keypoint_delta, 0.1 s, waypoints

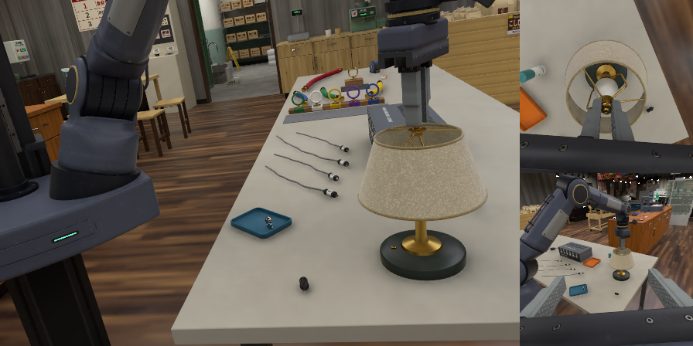R -377 -46 418, 88 17 44, 45 -5 -89, 110. L 195 155 592, 0 100 -1, -68 0 -73, 13. Camera 1141, -5 33 94, 99 15 0

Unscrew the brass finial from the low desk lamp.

R500500501499500499499500499 L499499500492501494507500511
